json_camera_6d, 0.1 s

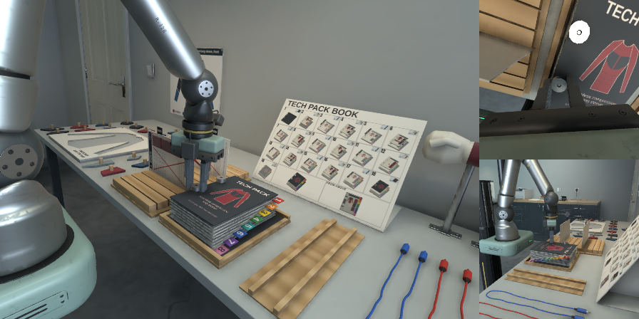R -102 59 619, -8 94 33, 94 18 -29, 25. Camera 349, 8 -94 -33
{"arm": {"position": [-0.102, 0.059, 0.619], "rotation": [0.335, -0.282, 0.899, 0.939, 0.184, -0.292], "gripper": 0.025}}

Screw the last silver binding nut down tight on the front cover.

{"arm": {"position": [-0.102, 0.060, 0.619], "rotation": [0.343, -0.281, 0.896, 0.936, 0.186, -0.300], "gripper": 0.040}}
